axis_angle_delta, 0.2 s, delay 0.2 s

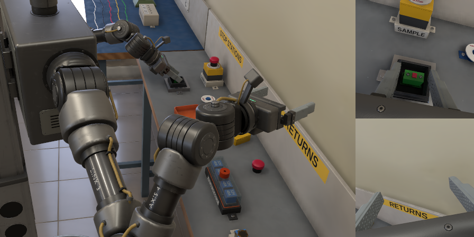R 460 -459 1259, 96 26 -7, 27 -95 17, 110. L 568 291 907, 74 -16 -65, -21 -98 0, 46. Camera -95 -1065 1724, 37 74 -56, 91 -41 6

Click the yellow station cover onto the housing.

right position: 0.0 0.0 -0.1
left position: 0.1 -0.1 0.9; rotation: 0.55 0.81 0.21 0.1
